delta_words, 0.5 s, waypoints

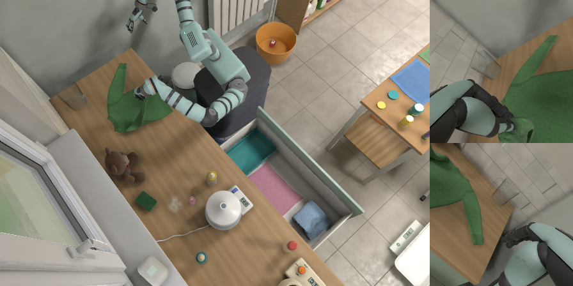R -443 1408 1270, 0 100 0, -82 0 -57, 81, tips 13 -10 103, 18 89 104, 3 90 105. L -382 1421 825, 1 100 0, 97 -1 -25, 0, tips 12 -33 105, 18 -43 106, 3 -41 105. Base. Camera 1883, -1 93 38, 100 1 0

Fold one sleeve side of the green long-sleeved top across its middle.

R right 0 L left 38 down 10 away 59 ccw 1 open 1t506459474i497527484m502511493 B500500500
